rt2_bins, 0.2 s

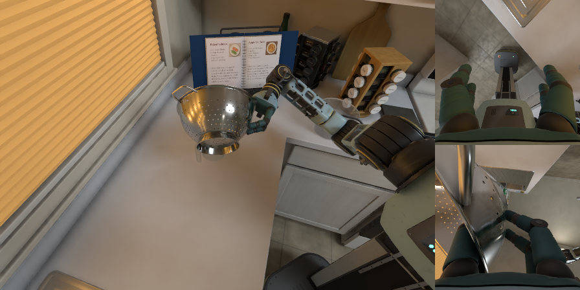R 223 -501 259, 82 52 -24, -57 81 -17, 0, tips 18 -12 127, 19 1 128, -19 0 128, -19 -13 128. L 411 -18 453, 0 0 -100, 0 -100 0, 112, tips 19 66 131, 19 -66 131, -19 -66 131, -19 66 131. Camera 532 -136 723, -32 -57 -76, -89 46 3

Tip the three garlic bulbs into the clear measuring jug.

0 127 121 132 143 122 128 255 128 127 128 128 127 127 128 128 128 128 128 128 128 128 128 128 128 128 0 128 128 128 128 128 128 128 128 128 128 128 128
